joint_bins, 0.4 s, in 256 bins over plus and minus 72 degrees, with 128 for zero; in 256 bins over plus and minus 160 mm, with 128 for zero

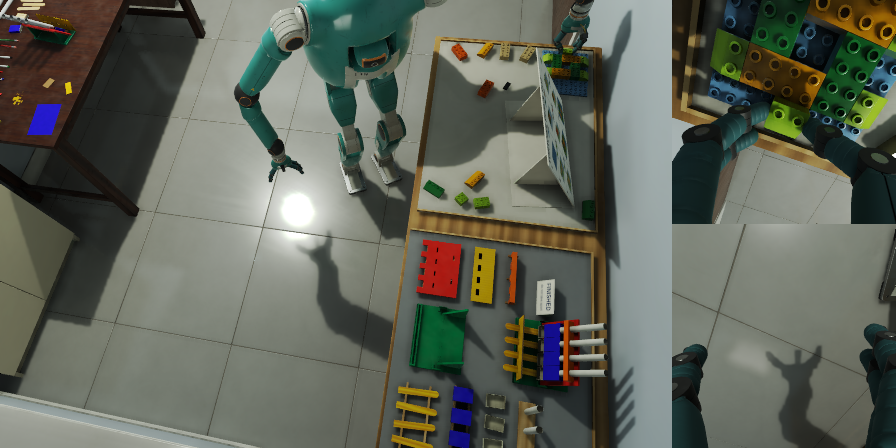R joints 8 44 -59 58 -150 17 131, 73 -418 340, 0 -1 -100, 1 100 -1, 126, tips 0 -75 146, 12 74 147, -12 74 147. L joints 107 127 -126 87 -69 53 -131, 244 708 828, 7 5 -100, -21 -98 -7, 30, tips 0 23 146, 12 -18 150, -12 -30 146. Torso joints 426. Base. Camera 1282 -361 2304, -41 4 -91, 31 95 -10

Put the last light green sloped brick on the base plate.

128 128 128 128 128 128 128 255 128 128 128 128 128 128 128 128 128 128 126 125 127 130 125 127 31 128 128 128 128 128 128 128 128 128 128 128 128 128
